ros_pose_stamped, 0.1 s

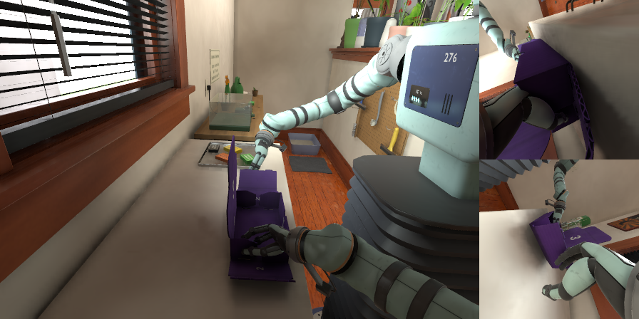R 442 -211 57, 43 32 -84, -2 94 35, 41, tips 13 13 104, 18 66 105, 4 66 105. L 441 108 29, 88 5 -47, -9 100 -5, 0, tips 12 -35 104, 18 -44 105, 1 -44 105. Base. Camera 433 537 424, 6 -92 -40, -100 -8 2
right_pose: {position: {x: 0.4424, y: -0.2106, z: 0.0568}, orientation: {x: 0.032, y: 0.959, z: 0.176, w: 0.219}}
right_gripper: {position: 0.0407}
right_thumb: {thumb_x: 0.0128, thumb_y: 0.0128, thumb_z: 0.1043}
right_index: {index_x: 0.0180, index_y: 0.0664, index_z: 0.1051}
right_middle: {middle_x: 0.0038, middle_y: 0.0657, middle_z: 0.1051}
left_pose: {position: {x: 0.4415, y: 0.1078, z: 0.0291}, orientation: {x: -0.049, y: 0.857, z: 0.002, w: 0.513}}
left_gripper: {position: 0.0000}
left_thumb: {thumb_x: 0.0121, thumb_y: -0.0349, thumb_z: 0.1036}
left_index: {index_x: 0.0175, index_y: -0.0439, index_z: 0.1053}
left_middle: {middle_x: 0.0007, middle_y: -0.0445, middle_z: 0.1054}
base: {forward: 0.0000, left: 0.0000, turn_left: 0.000}

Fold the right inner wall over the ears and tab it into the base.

right_pose: {position: {x: 0.4423, y: -0.1877, z: 0.0678}, orientation: {x: 0.038, y: 0.952, z: 0.205, w: 0.224}}
right_gripper: {position: 0.0421}
right_thumb: {thumb_x: 0.0128, thumb_y: 0.0119, thumb_z: 0.1043}
right_index: {index_x: 0.0180, index_y: 0.0662, index_z: 0.1051}
right_middle: {middle_x: 0.0034, middle_y: 0.0668, middle_z: 0.1051}
left_pose: {position: {x: 0.4417, y: 0.1091, z: 0.0231}, orientation: {x: -0.050, y: 0.844, z: 0.001, w: 0.534}}
left_thumb: {thumb_x: 0.0172, thumb_y: -0.0642, thumb_z: 0.0865}
left_index: {index_x: 0.0156, index_y: -0.0231, index_z: 0.0933}
left_middle: {middle_x: 0.0045, middle_y: -0.0328, middle_z: 0.0985}
base: {forward: -0.0002, left: 0.0000, turn_left: 0.000}
